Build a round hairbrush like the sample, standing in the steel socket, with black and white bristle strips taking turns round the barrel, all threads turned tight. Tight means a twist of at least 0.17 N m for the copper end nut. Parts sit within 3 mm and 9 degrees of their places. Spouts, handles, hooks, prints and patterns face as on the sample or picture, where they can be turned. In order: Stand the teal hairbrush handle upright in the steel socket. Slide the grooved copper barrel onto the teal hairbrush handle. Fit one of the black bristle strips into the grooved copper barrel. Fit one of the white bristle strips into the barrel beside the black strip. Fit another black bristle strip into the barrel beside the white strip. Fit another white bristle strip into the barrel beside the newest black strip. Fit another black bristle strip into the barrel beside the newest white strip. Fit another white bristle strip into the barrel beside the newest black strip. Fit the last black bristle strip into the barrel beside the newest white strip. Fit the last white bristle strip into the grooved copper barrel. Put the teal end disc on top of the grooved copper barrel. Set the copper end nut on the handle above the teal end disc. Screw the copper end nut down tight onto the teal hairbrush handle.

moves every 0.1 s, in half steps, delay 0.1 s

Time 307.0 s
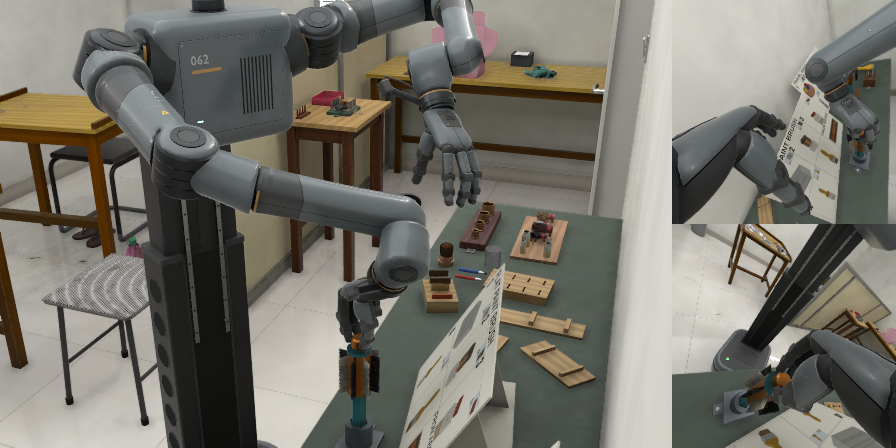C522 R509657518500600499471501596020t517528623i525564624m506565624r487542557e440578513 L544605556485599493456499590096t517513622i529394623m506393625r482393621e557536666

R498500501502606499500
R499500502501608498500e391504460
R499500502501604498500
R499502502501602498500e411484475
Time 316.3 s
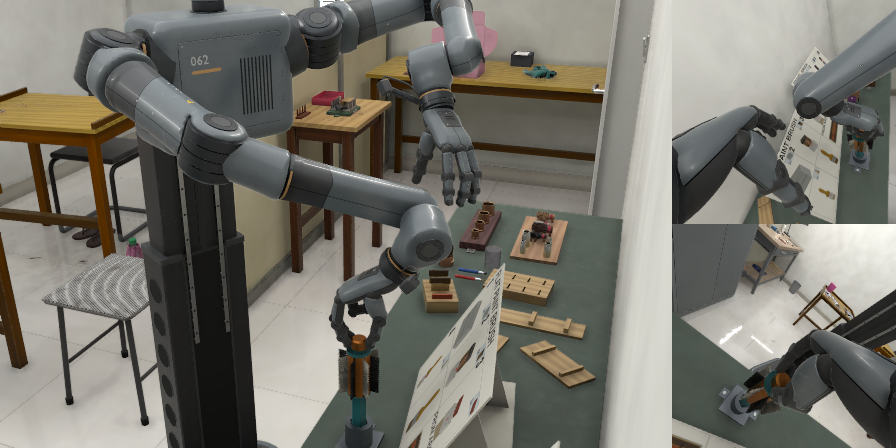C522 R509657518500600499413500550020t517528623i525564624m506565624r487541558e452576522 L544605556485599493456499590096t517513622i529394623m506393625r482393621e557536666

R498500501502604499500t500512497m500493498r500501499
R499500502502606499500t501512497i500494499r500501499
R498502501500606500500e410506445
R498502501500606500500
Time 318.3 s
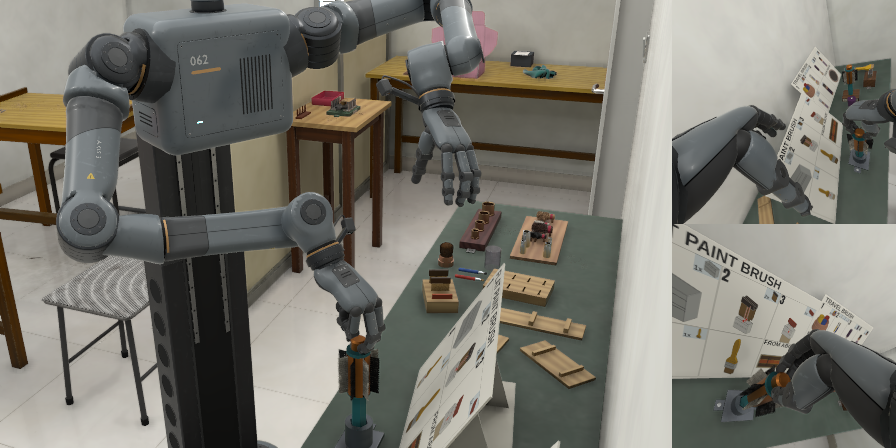C522 R510658519500600501558500419020t516528623i525564624m506564625r486543557e405608524 L544605556485599493455499590096t517513622i529394623m506393625r482393621e557536666

R499502502498588501500
R499502502498570501500e563510540
R499502504499550502500
R499502502499528502500
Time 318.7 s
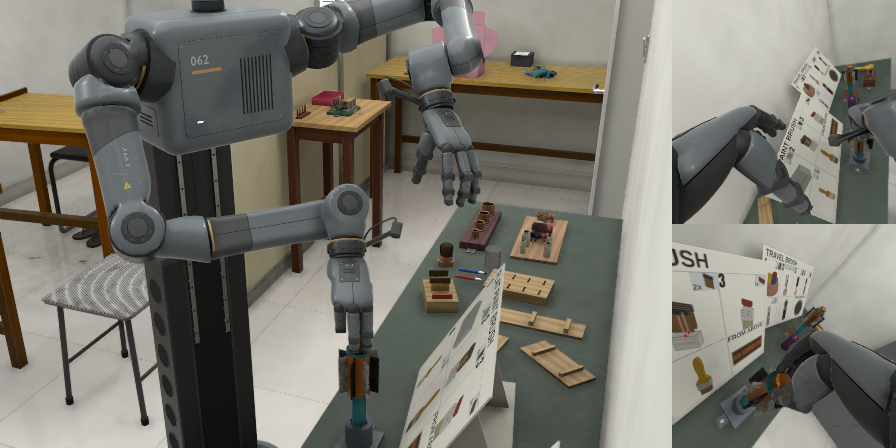C522 R510657519501600500491500400020t516528623i525564624m506564625r486543557e422615537 L544605556485599493456499590096t517513622i529394623m506393625r482393621e557536666

R499500502499510502500
hold
hold
Rt502509498i500496499m500495498
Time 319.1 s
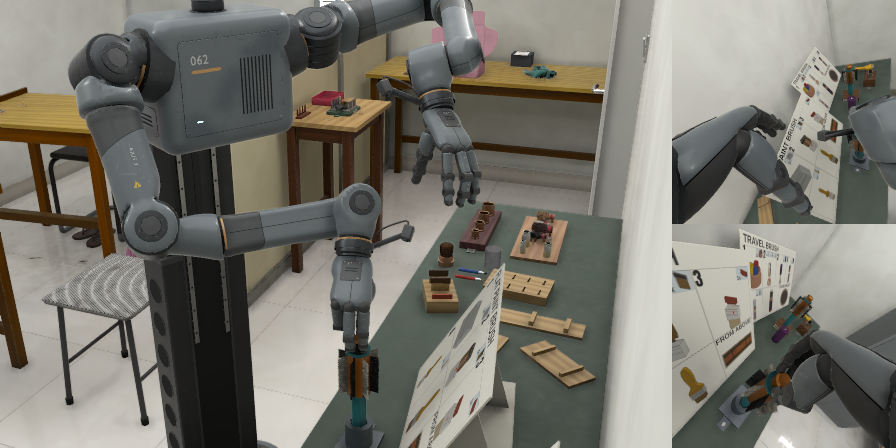C522 R510657519500600500483500401020t516528623i525564624m506564625r486543557e424615538 L544605556485599493456499590096t517513622i529394623m506393625r482393621e557536666

Rt500502500i500499500m500498500
Rt500499500i500501500m500501500
Rt500499500i500501500m500502500
Rt500498500i500502500m500502500
Rt500498500i500503500m500503500
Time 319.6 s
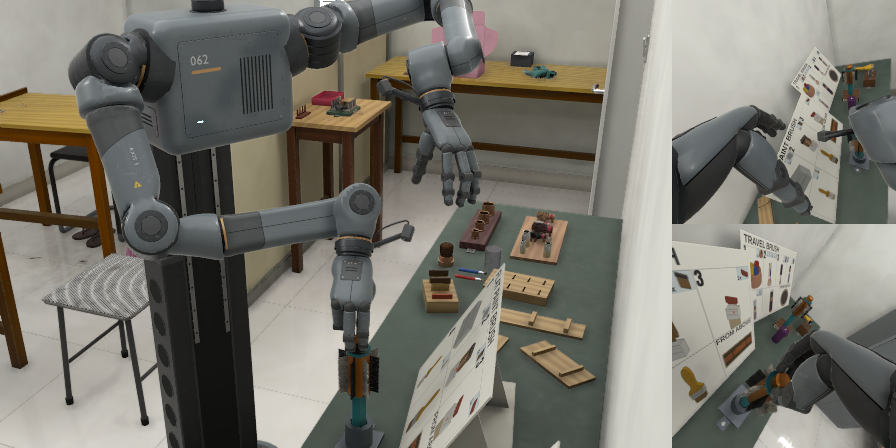C522 R510657519500600500483500401023t517526624i525565625m506566625r486543557e424615538 L544605556485599493456499590096t517513622i529394623m506393625r482393621e557536666

Rt500494500i501507500m500507500r500499502
Rt500495500r500499505
Rr500498506
Rr500498506
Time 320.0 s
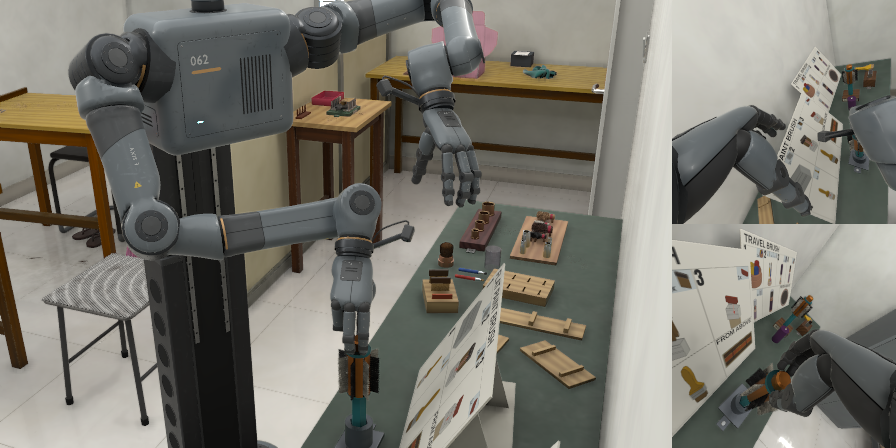C522 R510658519500600500483500401035t516521624i526572625m506573625r487541561e424615538 L544605556485599493456499590096t517513622i529394623m506393625r482393621e557536666

Rr500499505
hold
R500498500500498500500r500500502
R500498500500484500500e487494481
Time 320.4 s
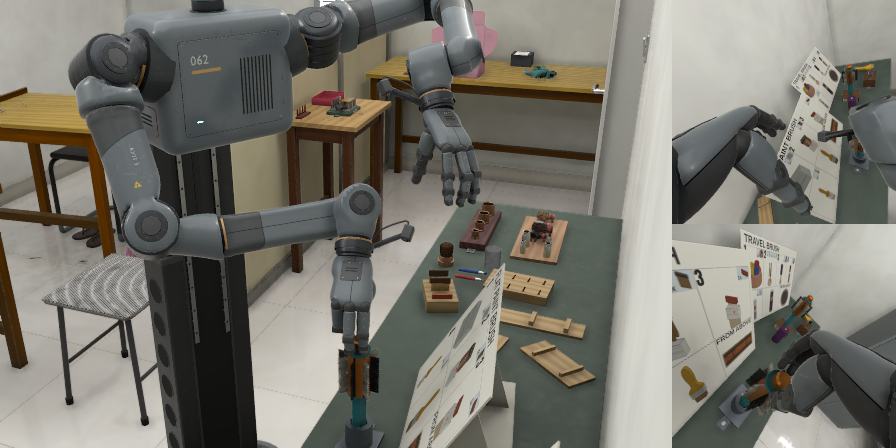C522 R510657519500600500483500401036t516520624i526573625m506573625r487540566e424615538 L544605556485599493456499590096t517513622i529394623m506393625r482393621e557536666

R500498500500466500500r500500501
R498498499500444500500
R498500499500426500500
R498500499500410500500e426468440
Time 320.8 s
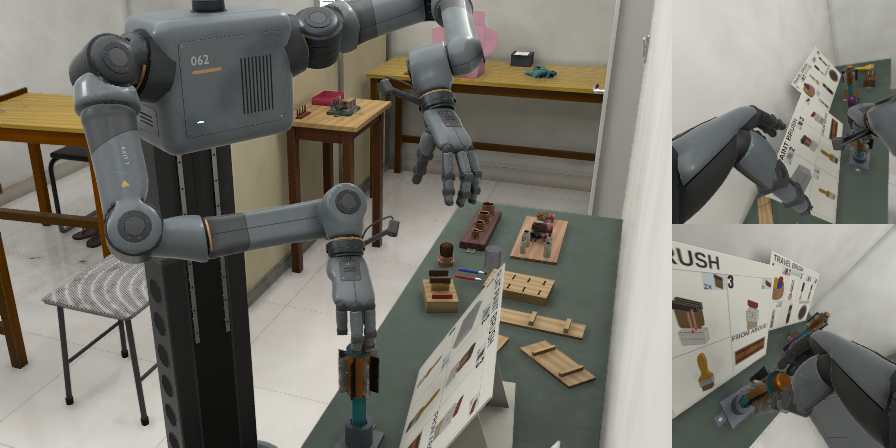C522 R510657519500600499523499403036t516520624i526573625m506573625r487540567e414612530 L544605556485599493456499590096t517513622i529394623m506393625r482393621e557536666

R498500499502398501500
R498498499502394501500e430442435
R500500500501394498500
R500498500501394498500e463418436
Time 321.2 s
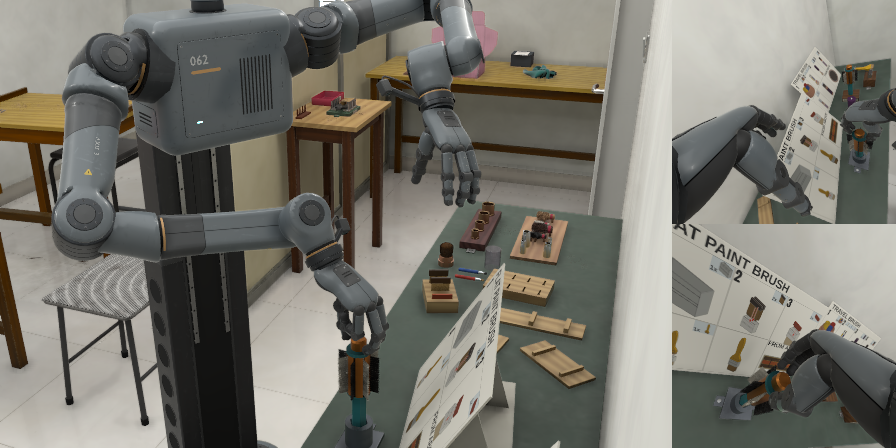C522 R510658519499600499585500448036t516520624i526573625m506573625r487540567e400601517 L544605556485599493456499590096t517513622i529394623m506393625r482393621e557536666

R499498502502394499500
R501498498502406499500
R501498498502420499500
R499498498502426501500
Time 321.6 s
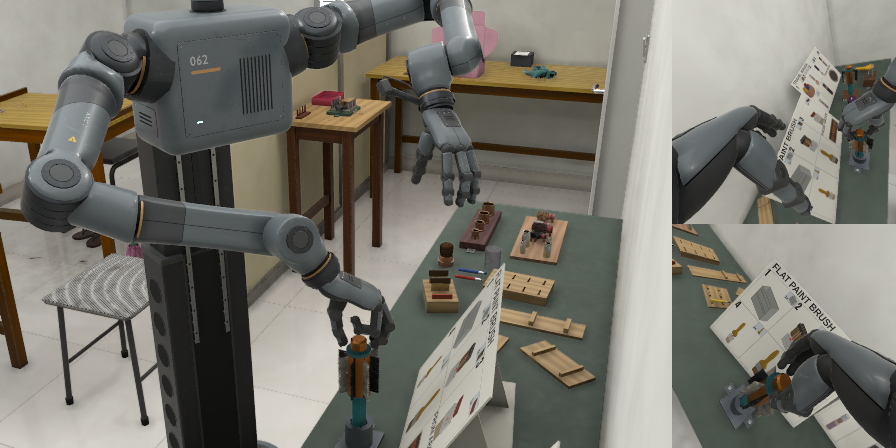C522 R509658520500600500599500516036t516520624i526573625m506573625r487540567e401581504 L544605556485599493455499590096t517513622i529394623m506393625r482393621e557536666

R499498496500430500500
R501498496500432500500
R501498498499428502500e544506505
R502498501501416502500
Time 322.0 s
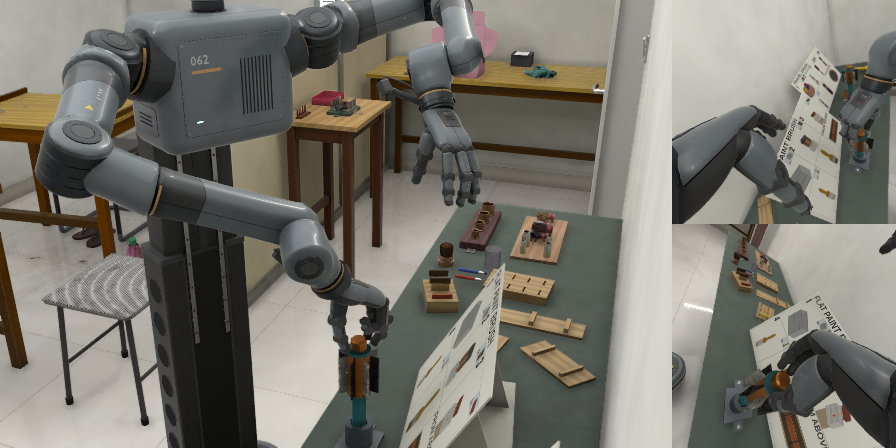C522 R509658519500600499581501559036t516520624i526573625m506573625r487540567e410571501 L544605556485599493455499590096t517513622i529394623m506393625r482393621e557536666

R499500502502402501500
R501498502502396501500
R501498502501396502500
R501498502499394502500e606498543
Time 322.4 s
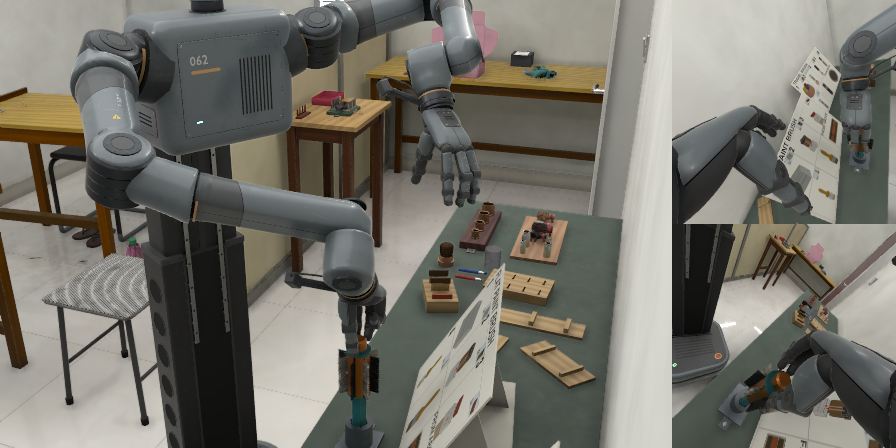C522 R509658518500600500510500599036t516520624i526573625m506573625r487540567e429577508 L544605556485599493455499590096t517513622i529394623m506393625r482393621e557536666

R501498502499392502500
R500498500499392502500
R500498500499394502500
R500498500498394501500e563488546
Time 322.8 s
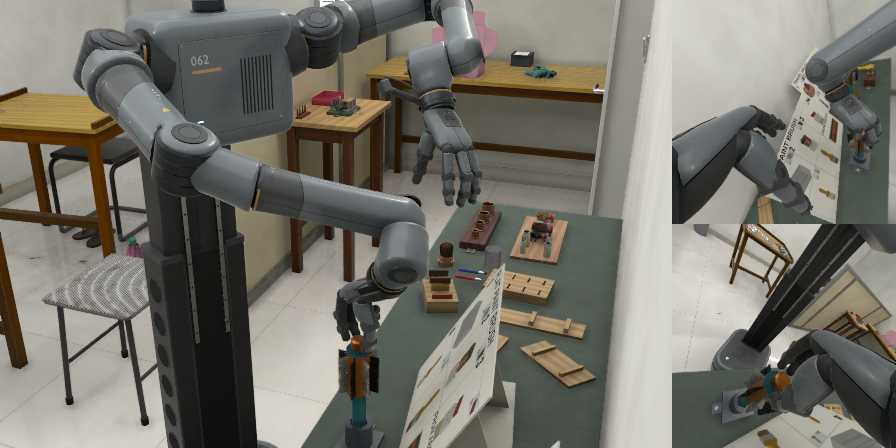C522 R509658518501600501435500576036t516520624i526573625m506573625r487540567e449577519 L544605556485599493455499590096t517513622i529394623m506393625r482393621e557536666

R501498498498396501500
R501498498498406501500
R502498501498420501500
R500500500498440501500e504486499
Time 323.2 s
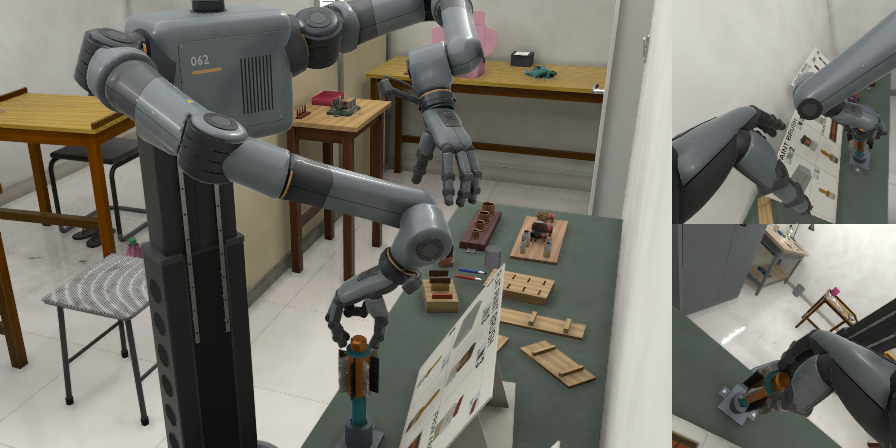C522 R509657518500600500401500515036t516520624i526573625m506573625r487540567e455574523 L544605556485599493456499590096t517513622i529394623m506393625r482393621e557536666

R500500500498462499500
R500498500500482500500
R500500500500494500500
hold
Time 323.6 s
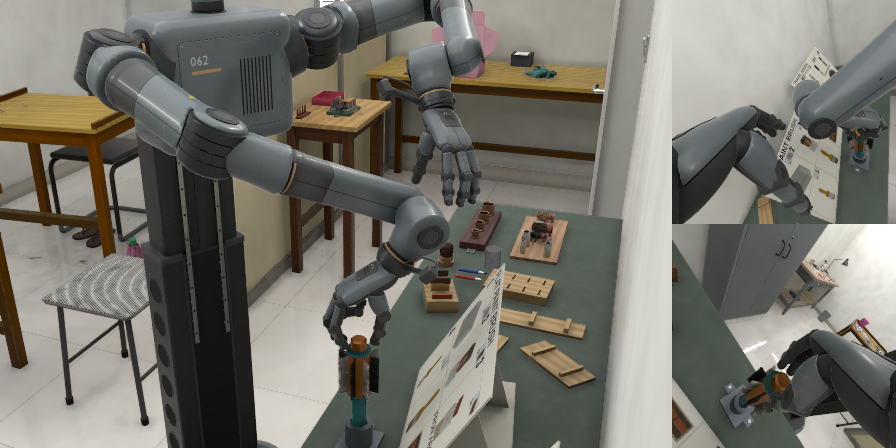C522 R509657518500600500400500496036t516520624i526573625m506573625r487540567e455573523 L544605556485599493456499590096t517513622i529394623m506393625r482393621e557536666

hold
Rt500504500i500497500m500496500
Rt500505500i500495500m500494500
Rt500505500
Rt500505500i500495500m500494500
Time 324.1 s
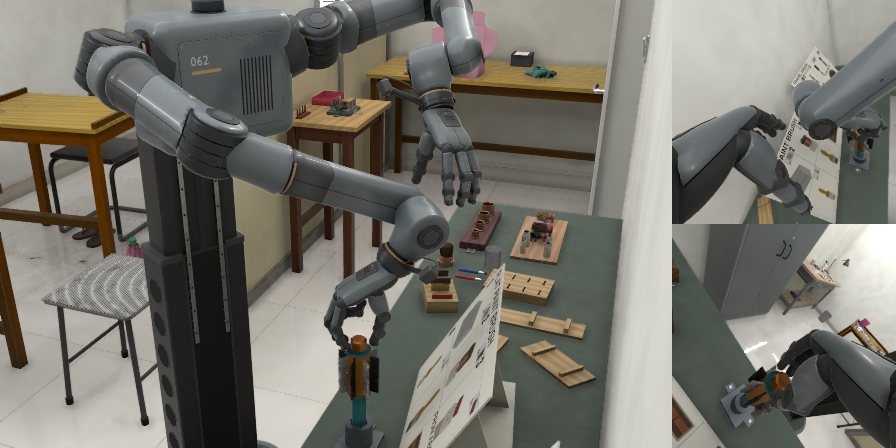C522 R509657518500600500400500496031t516523624i526570625m506570625r487540567e455573523 L544605556485599493456499590096t517513622i529394623m506393625r482393621e557536666

Rt500504500i500495500m500494500
Rt500504500i500495500m500494500
Rt500499500i500495500m500499499
Rt501504499i500499500m500498499
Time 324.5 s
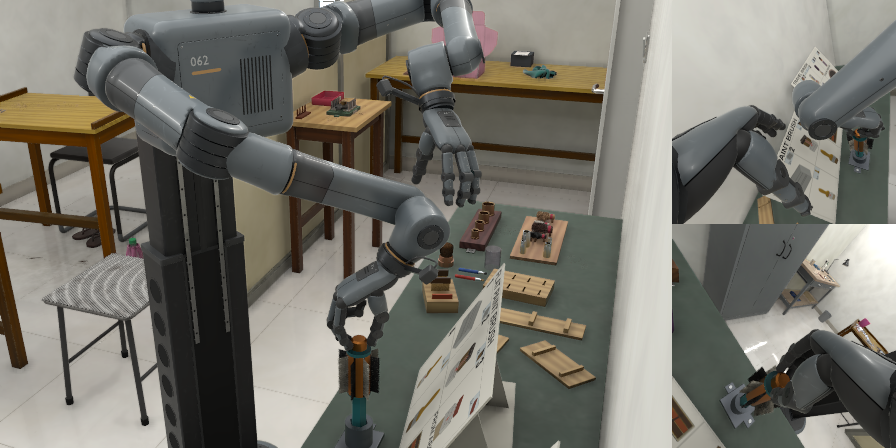C522 R509657518500600500400500496022t516526624i525564625m506564626r487540567e455573523 L544605556485599493456499590096t517513622i529394623m506393625r482393621e557536666

Rt501509498i500498499m500496498r500500498
Rt501514497i500497499m500494498r500500497
Rt501510498m500495498
Ri500495499m500494498r500500497
Rr500500497
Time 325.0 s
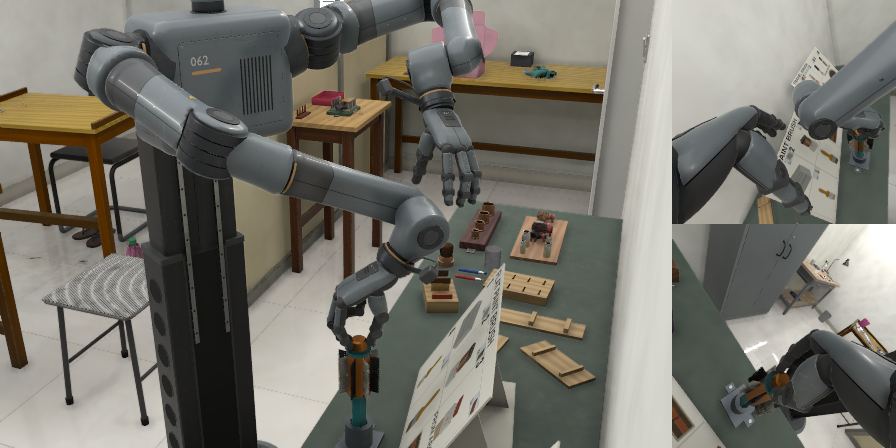C522 R509657518500600500400500496020t517528624i525565625m506565625r487540564e455573523 L544605556485599493456499590096t517513622i529394623m506393625r482393621e557536666

hold
R498500499500504500500r500500497
R498500499500516500500
R500500500500530500500
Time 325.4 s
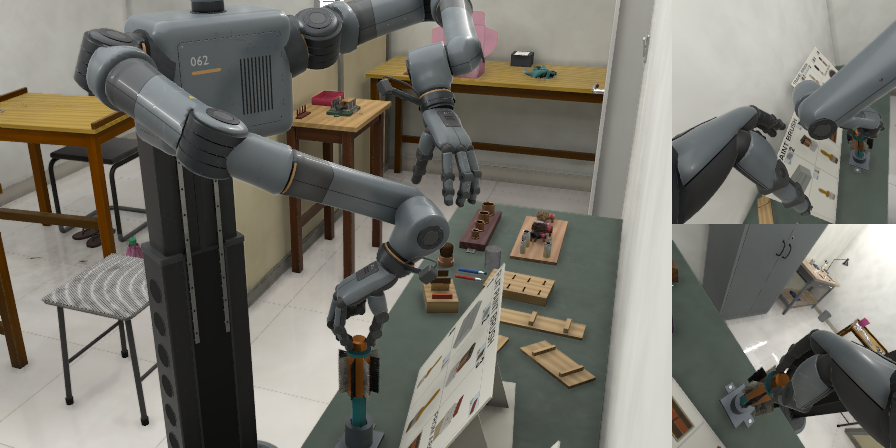C522 R509657518500600500400500497020t517528624i525564625m506564625r487540561e455573523 L544605556485599493456499590096t517513622i529394623m506393625r482393621e557536666

R499500502500550500500r500501498
R498500499500566500500
R498500499502580501500e489508495
R499500502502592501500r500501498
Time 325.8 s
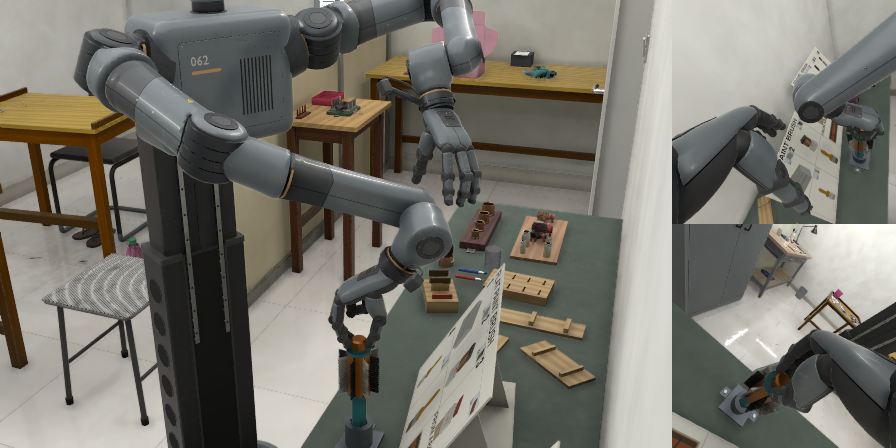C522 R509657518500600499405500533020t517528624i525564625m506564625r487541558e454575523 L544605556485599493456499590096t517513622i529394623m506393625r482393621e557536666

R499500502500596500500t501510497
R498502501501596498500t501512497i500495498m500494498r500501499e444502452
R498502499501594498500t501513497i500494498m500493498
R500500500500594500500r500501500
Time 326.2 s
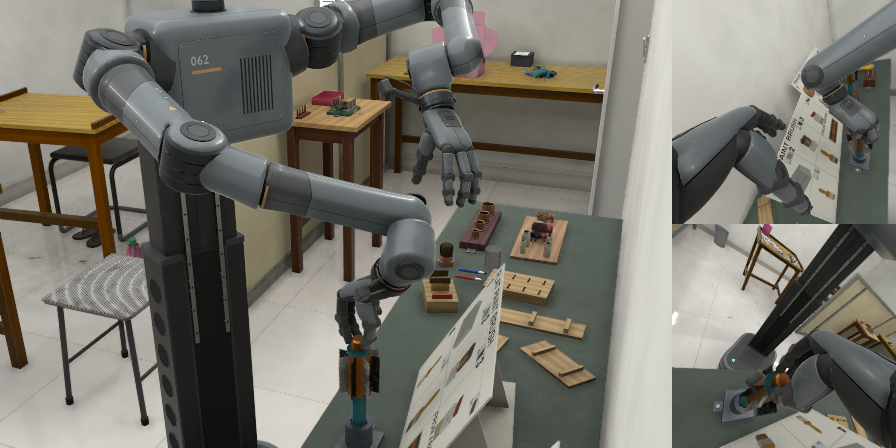C522 R509658518500600499458501591020t516528623i525564624m506564625r487542557e442576514 L544605556485599493456499590096t517513622i529394623m506393625r482393621e557536666

R499500502500594500500
R499500502501596498500m500493497e404500458
R499500502501594498500
R499502502501592498500
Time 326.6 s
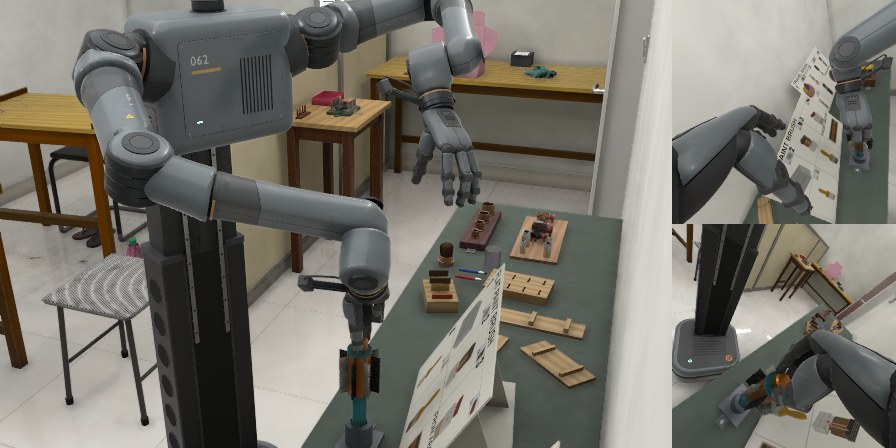C522 R509658519499600499530501595020t516528624i525564624m506564625r486543556e422577505 L544605556485599493456499590096t517513622i529394623m506393625r482393621e557536666

R499502502501584498500e431482479
R499500502501572498500
R499500502501552498500
R501500502501534498500
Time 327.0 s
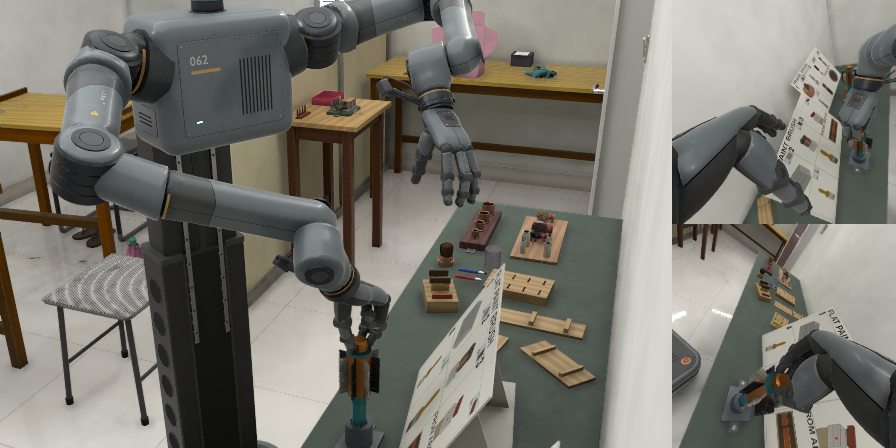C522 R509658519500600500578501563020t516528624i525564624m506564625r486543556e411573502 L544605556485599493456499590096t517513622i529394623m506393625r482393621e557536666

R501500502500518500500
R499500502t502509498i500496499m500495499
hold
Rm500495498
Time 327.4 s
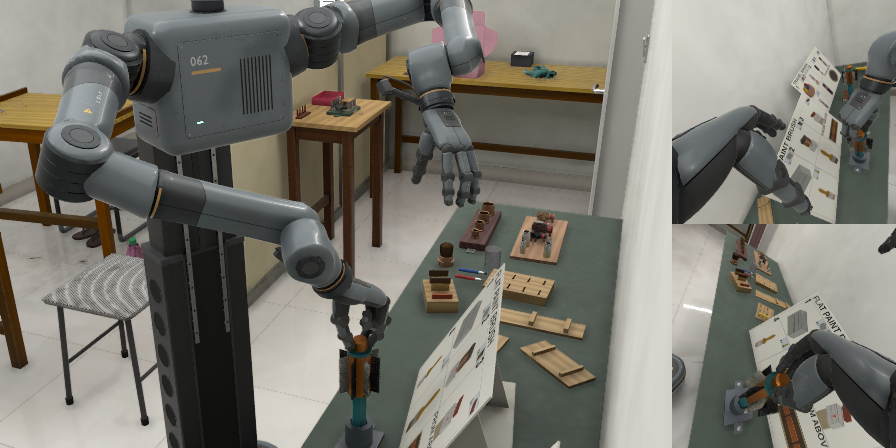C522 R509658519500600500585501553020t516528624i525564624m506564625r486543556e409572502 L544605556485599493456499590096t517513622i529394623m506393625r482393621e557536666

Rt501507498i500497499m500496498
Rt500502500i500499500m500499500
Rt500499500i500501500m500501500
Rt500499500i500501500m500502500
Rt500498500i500502500m500502500
Rt500498500i500503500m500503500
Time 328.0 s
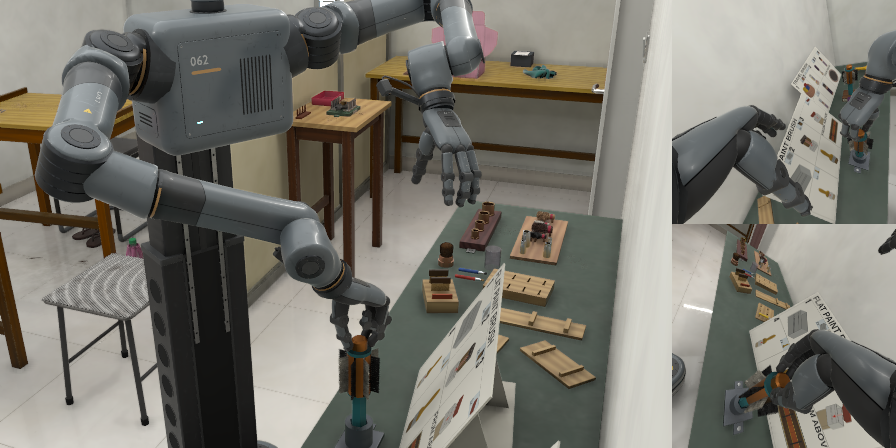C522 R509658519500600500585500553025t516525624i525566625m506566625r486543556e409572502 L544605556485599493456499590096t517513622i529394623m506393625r482393621e557536666

Rt500494500i501506500m500507500r500499502
Ri501506500r500499505
Rt500497500r500499505
Rr500499505
Ri500501500m500500499r500499505
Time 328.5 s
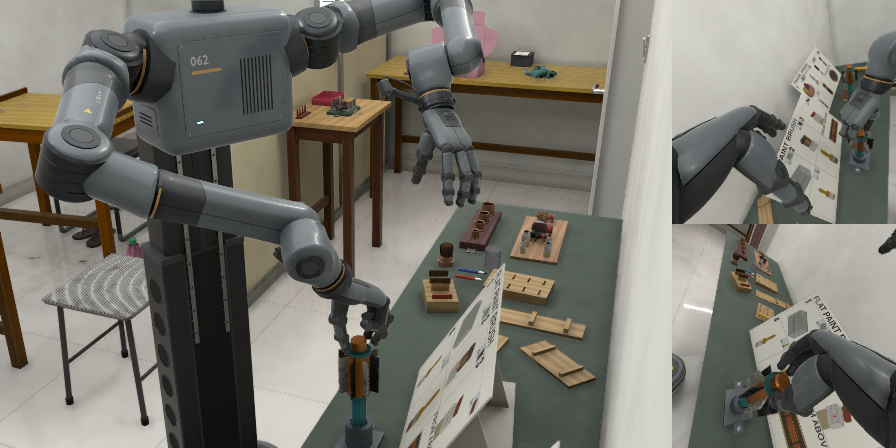C522 R509658519500600500585500553036t516520624i526572625m506573625r487542561e409572502 L544605556485599493456499590096t517513622i529394623m506393625r482393621e557536666

Rr500499504
Rr500499503
R500498500
R500498500500498500500
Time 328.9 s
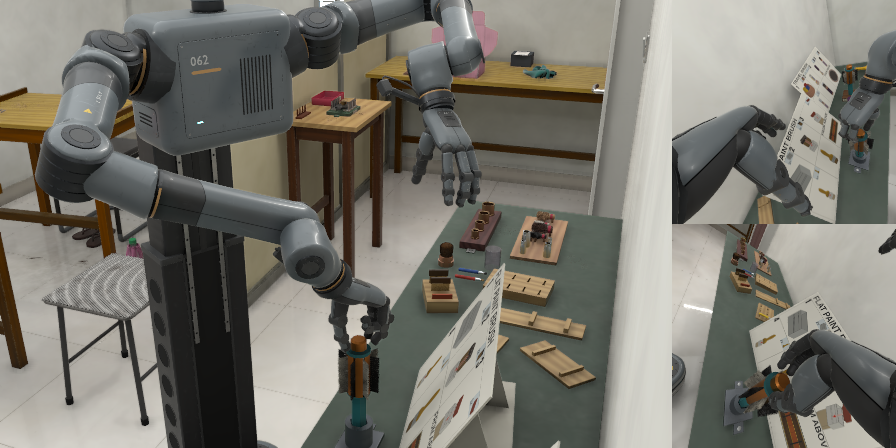C522 R509658519500600500585500553036t516520624i526573625m506573624r487540566e409572502 L544605556485599493456499590096t517513622i529394623m506393625r482393621e557536666

R498498499500486500500
R498500499500470500500
R501500498500450500500
R500500500500432500500
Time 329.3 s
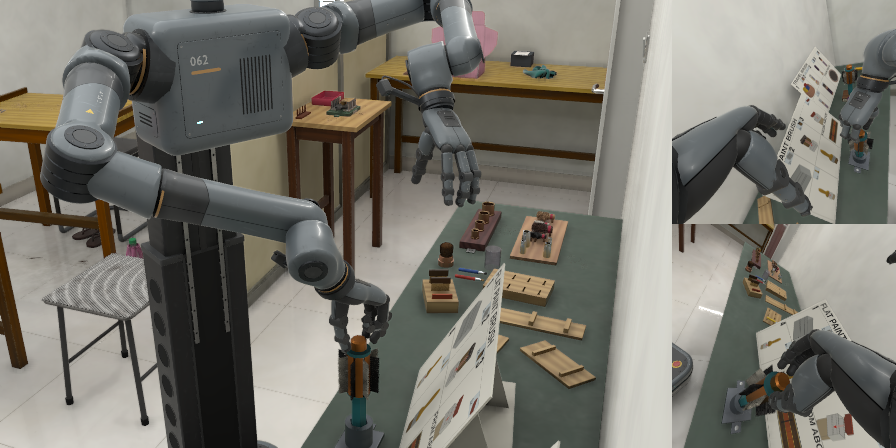C522 R509658519500600499575501566036t516520624i526573625m506573624r487540566e411573502 L544605556485599493456499590096t517513622i529394623m506393625r482393621e557536666

R500500500500418500500e568514517
R499500502500408500500
R502498501500404500500
R500500500499404502500
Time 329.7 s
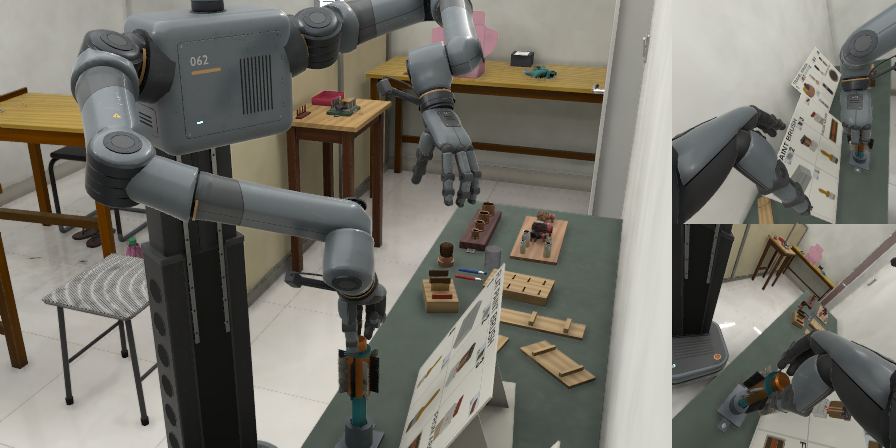C522 R509658519501600500520500598036t516520624i526573625m506573624r487540566e424576505 L544605556485599493455499590096t517513622i529394623m506393625r482393621e557536666

R501500498498404501500e599494545
R501500498498402501500
R501500498498404501500
R499500498498404501500
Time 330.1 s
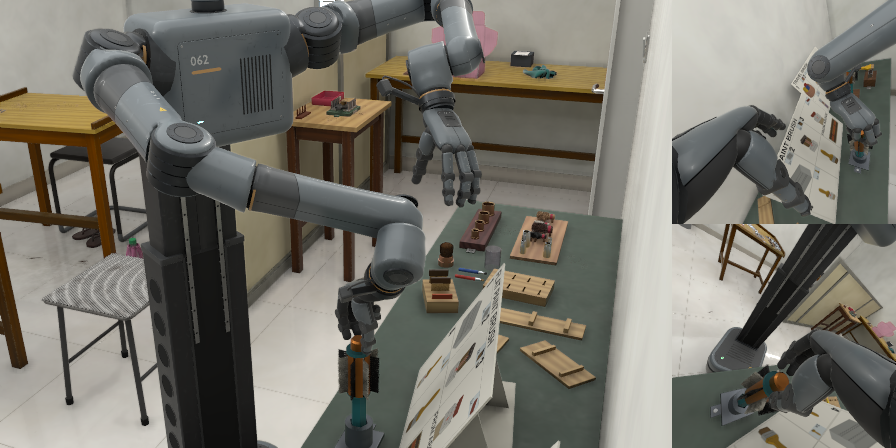C522 R509657519501600501443499582036t516520624i526573625m506573624r487540566e448576518 L544605556485599493455499590096t517513622i529394623m506393625r482393621e557536666

R499500496496404501500e549488538
R501500496496406501500
R501500498498416501500
R500500500498428499500
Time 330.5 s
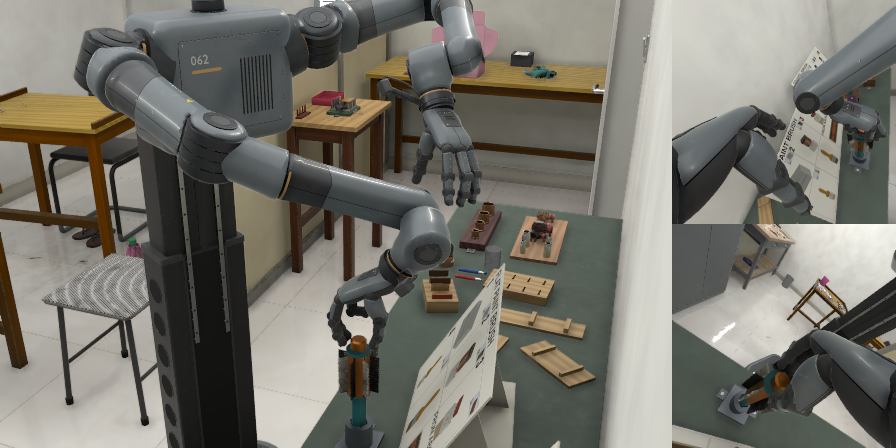C522 R509657518500600501406500533036t516520624i526573625m506573624r487540566e454575523 L544605556485599493456499590096t517513622i529394623m506393625r482393621e557536666

R501500498498446499500
R499500498498464499500
R500500500500482500500
R500500500
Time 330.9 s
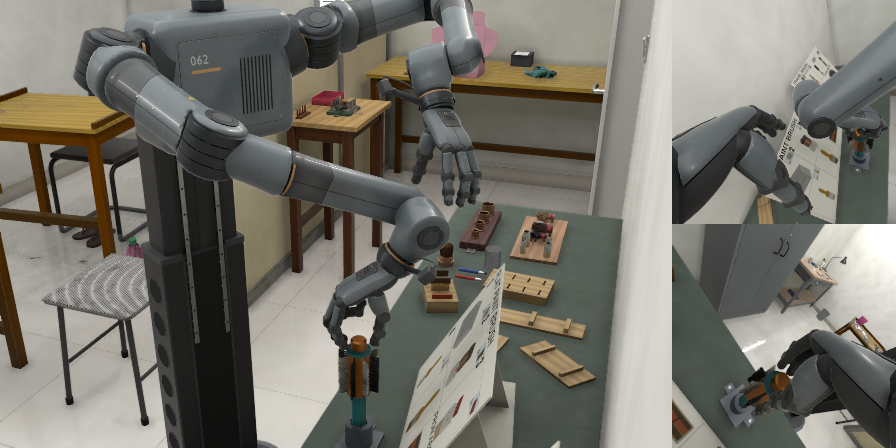C522 R509657518500600500400500496036t516520624i526573625m506573624r487540566e455573523 L544605556485599493456499590096t517513622i529394623m506393625r482393621e557536666

hold
hold
Rt500504500i500497500m500497500
Rt500506500i500495500m500496500
R500500500498500499500m500496500
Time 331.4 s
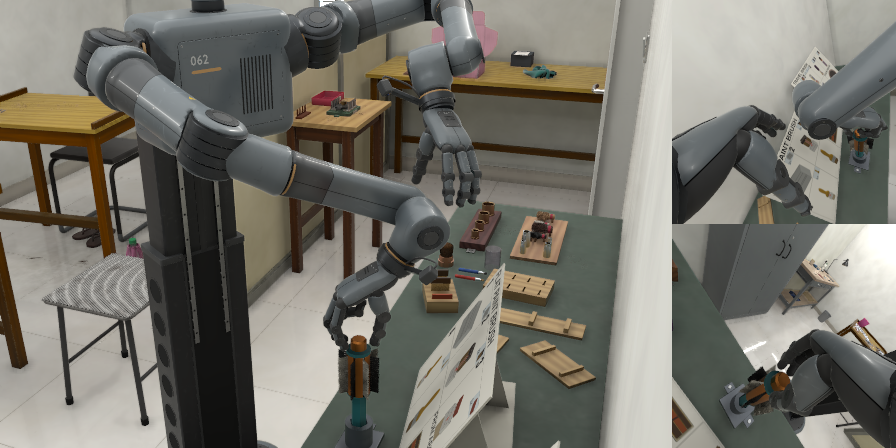C522 R509657518500600500400500496030t516523624i526570625m506570624r487540566e455573523 L544605556485599493456499590096t517513622i529394623m506393625r482393621e557536666

Rt500505500i500495500m500496500
Rt500505500i500495500m500496500
Ri500495500m500496500
Rt501500500i500499500m500495500
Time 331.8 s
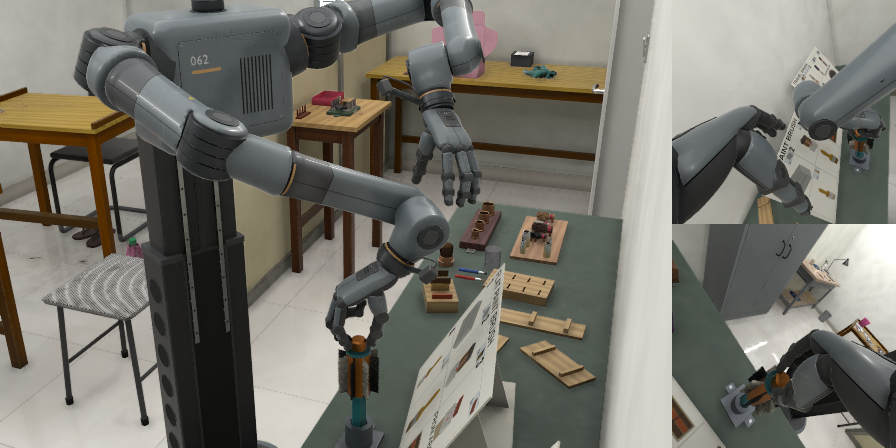C522 R509657518500600500400500496022t516527624i525565625m506566625r487540566e455573523 L544605556485599493456499590096t517513622i529394623m506393625r482393621e557536666

R498500499t501505499i500498500m500499500
Rt501510497i500496499m500498499r500500498
Rt501516496i500494498m500496498r500500497
Rt501514496
Rt501514497i499492498m500493498r500500497
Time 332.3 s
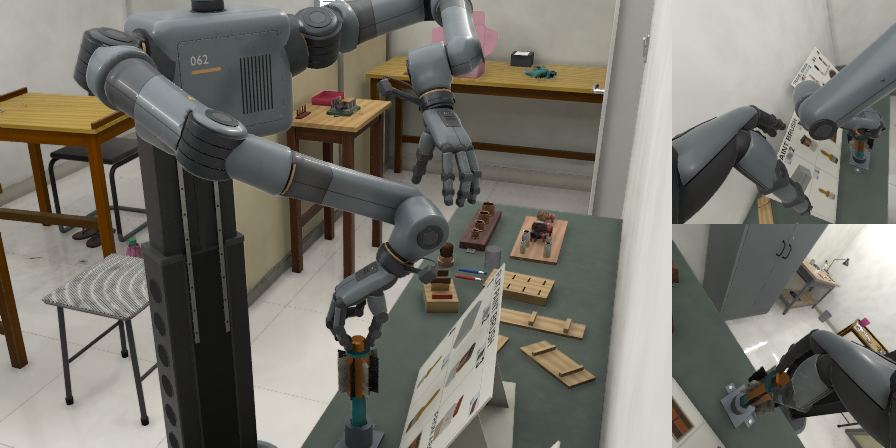C522 R509657518500600500400500496020t517529624i525565625m506566625r487540565e455573523 L544605556485599493456499590096t517513622i529394623m506393625r482393621e557536666

Rr500500497
hold
R500500500500504500500t502514496r500500497e504494501
R500500500500516500500
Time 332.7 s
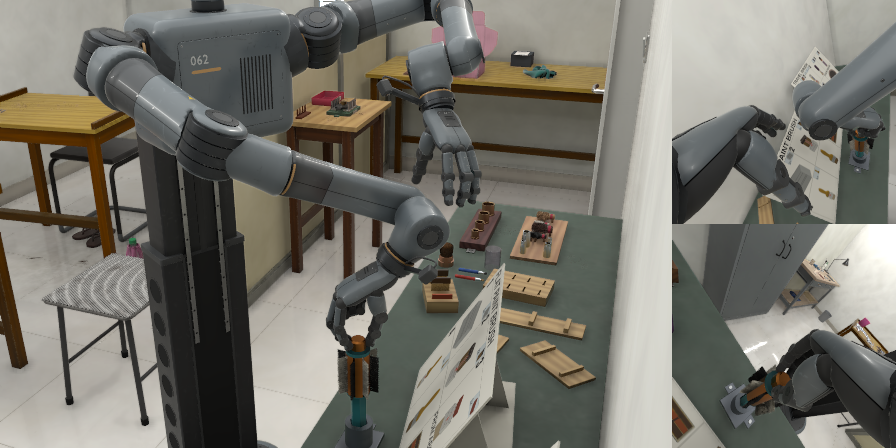C522 R509657518500600500400500497019t516529624i525565625m506565625r487540561e455573523 L544605556485599493456499590096t517513622i529394623m506393625r482393621e557536666

R500500500500530500500
R498500499500552500500r500501498
R498500499500570500500
R500500500500584500500
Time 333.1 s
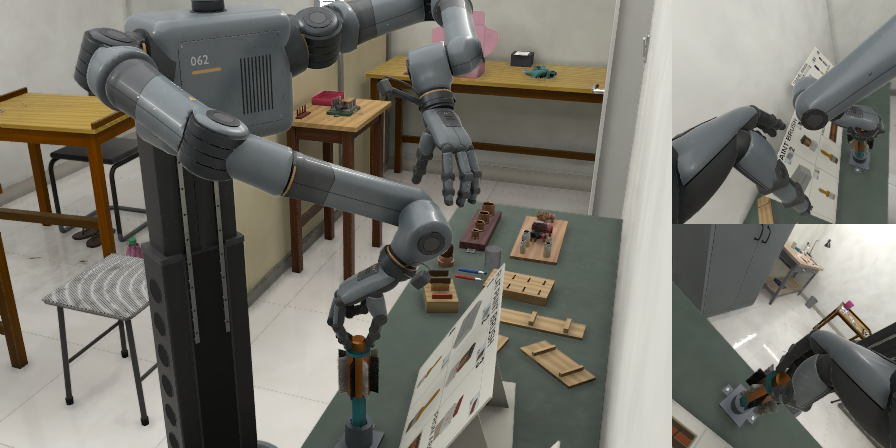C522 R509657518500600499404500527019t516529624i525565625m506565625r487541558e455575523 L544605556485599493456499590096t517513622i529394623m506393625r482393621e557536666

R499500502501596498500r500501499e472504475
R498500501502600499500
R498502501502598499500
R498500501500598500500e422504447
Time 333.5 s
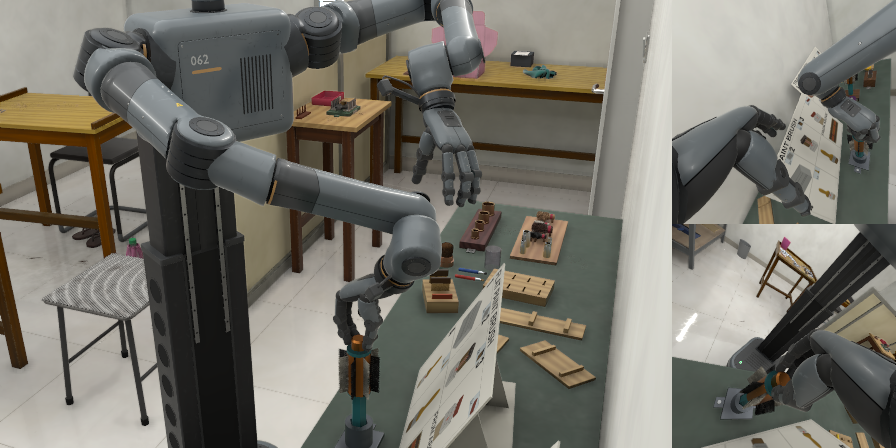C522 R509658518500600500446500584019t516529624i525565625m506565625r487542557e445577516 L544605556485599493456499590096t517513622i529394623m506393625r482393621e557536666

R498500501500600500500
R498502501501600498500e404500452
R498500501501598498500
R498502501501598498500
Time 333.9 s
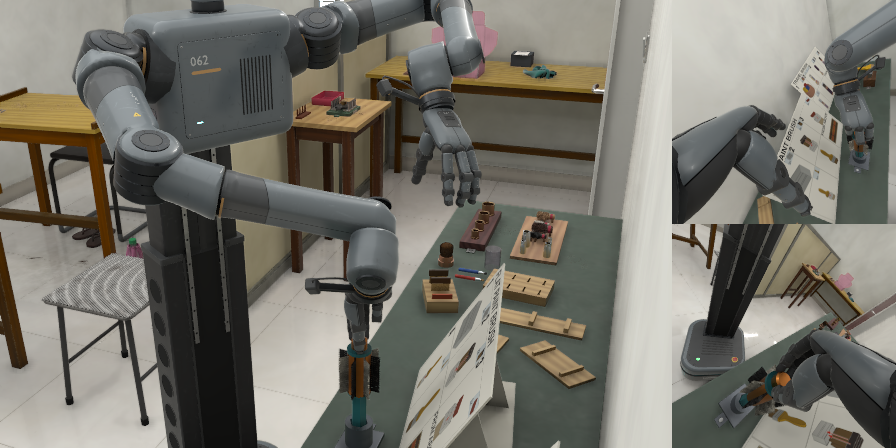C522 R509658519499600499519501598019t516529624i525565625m506565625r487542557e425576506 L544605556485599493456499590096t517513622i529394623m506393625r482393621e557536666

R499502502501598498500e416482474
R499502502501586498500
R499502502501574498500
R499502502501570498500e451504498
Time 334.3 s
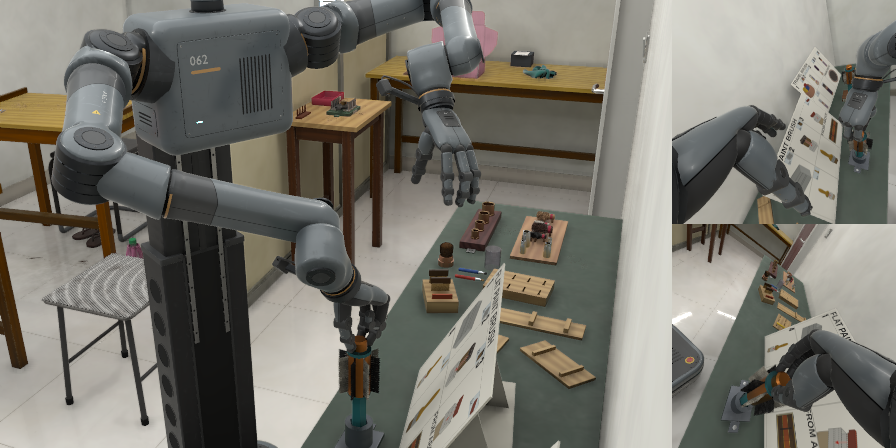C522 R509658519499600500573501568019t516529624i525565625m506565625r487542557e413573502 L544605556485599493456499590096t517513622i529394623m506393625r482393621e557536666

R499502502500570500500e447538509
R499500504500570500500
R501502504499574498500
R501502502499586498500
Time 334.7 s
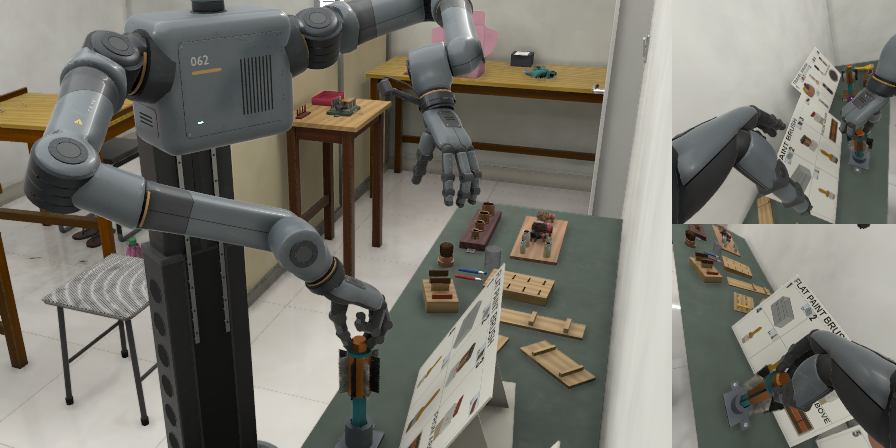C522 R509658519499600500599501515019t516529624i525565625m506565625r487542557e400583505 L544605556485599493456499590096t517513622i529394623m506393625r482393621e557536666

R502500501500598500500
R502502499498602499500
R504502499498602499500
R502502499498600501500e551564559
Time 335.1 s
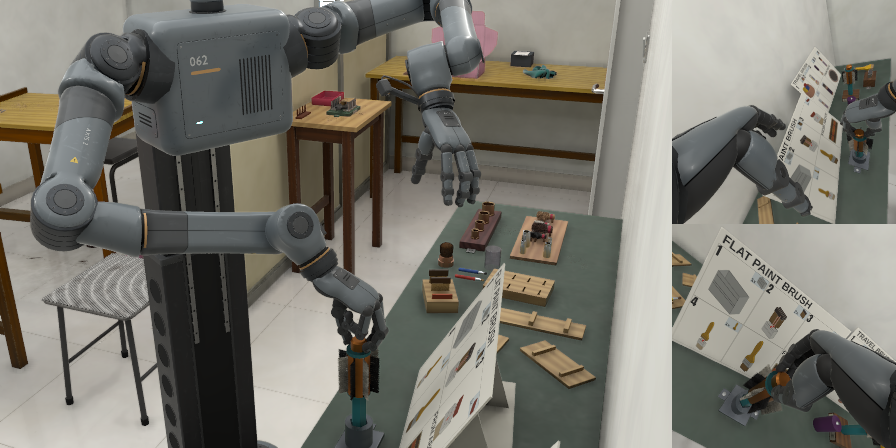C522 R509658519500600501584500445019t516529624i525565625m506565625r487542557e401603519 L544605556485599493456499590096t517513622i529394623m506393625r482393621e557536666

R502502501499600502500
R500502500499602502500
R500502500499596502500e579534562
R499502502499586502500
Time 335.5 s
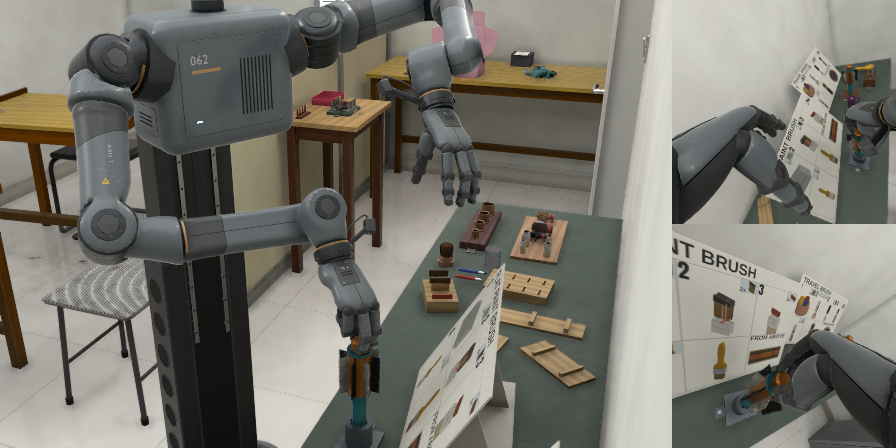C522 R510658519501600501532500405019t516529624i525565625m506565625r487542557e411612529 L544605556485599493456499590096t517513622i529394623m506393625r482393621e557536666

R499502502499572502500e566506537
R499502504499552504500
R499502502499532504500
hold
